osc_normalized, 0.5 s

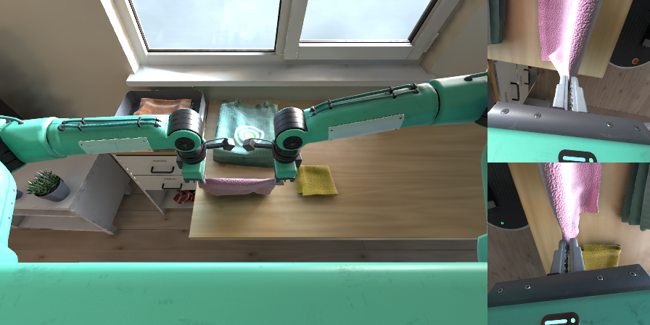R 448 -103 924, 0 -1 -100, 100 4 0, 4. L 447 126 924, 1 0 -100, -100 0 -1, 4. Base. Head 0 54. Camera 128 0 1456, 58 0 -81, 0 -100 0

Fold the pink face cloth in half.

[0.304, -0.058, 0.353, 0.007, -0.008, -0.040, 1.00, 0.306, -0.059, 0.352, 0.000, 0.000, 0.000, 1.00, 0.000, 0.000, 0.000, 0.000, 0.000]
